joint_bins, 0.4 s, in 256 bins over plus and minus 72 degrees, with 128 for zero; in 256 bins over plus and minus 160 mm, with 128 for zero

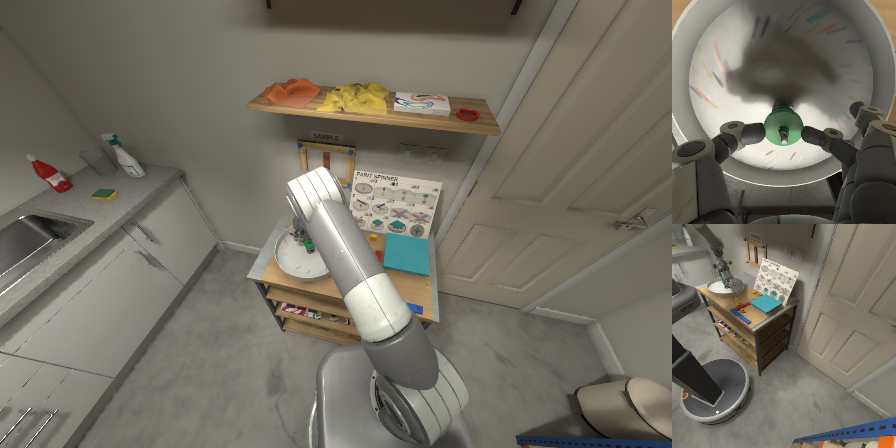R joints -29 57 -14 79 1 56 105, 662 213 933, -3 -2 -100, -34 -94 3, 43, tips 0 -35 158, 30 94 176, 0 32 160, -30 95 176. Torso joints 892. Base. Camera 19 150 1760, 67 -6 -74, -9 -100 0

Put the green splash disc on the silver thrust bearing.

128 130 128 127 129 126 128 47 128 130 129 128 128 128 128 126 128 128 128 128 128 128 128 128
